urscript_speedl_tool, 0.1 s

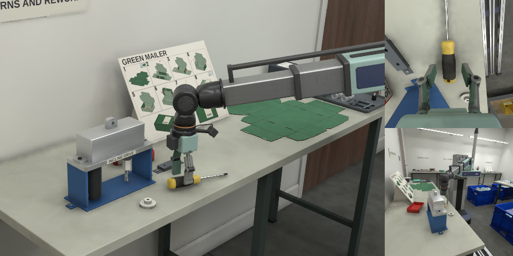R 8 765 1527, 0 100 0, 51 0 -86, 56. Camera 1581, 2 38 93, 100 -5 0

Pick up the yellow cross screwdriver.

speedl(in_tool([-0.001, -0.003, 0.030, 0.00, 0.00, 0.00]), a=5)
rq_move(106)
